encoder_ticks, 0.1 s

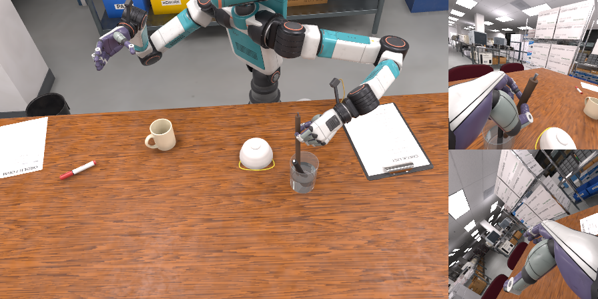R joints 60 31 -15 127 -140 67 -71, 583 -86 390, 41 91 -4, 91 -41 3, 93, tips 15 -10 122, 21 103 119, 4 105 123, -13 105 119, -28 101 98. L joints 115 134 -93 125 129 -44 7, 339 441 206, 41 -67 -62, -91 -33 -24, 0, tips 18 -34 104, 19 -60 104, 7 -32 72, -8 -30 65, -18 -30 58. Torso joints 238. Camera 996 933 1165, -38 -50 -78, -71 70 -10
2733,2400,1876,3494,456,2815,1239,93,15,-10,122,21,103,119,4,105,123,-13,105,119,-28,101,98,3356,3577,987,3467,3521,1547,2126,0,18,-34,104,19,-60,104,7,-32,72,-8,-30,65,-18,-30,58,238

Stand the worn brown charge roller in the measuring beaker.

2734,2400,1876,3494,454,2817,1240,93,15,-10,122,21,103,119,4,105,123,-13,105,119,-28,101,98,3368,3578,937,3459,3515,1564,2090,0,18,-37,102,20,-54,101,7,-32,71,-8,-29,63,-17,-31,58,238
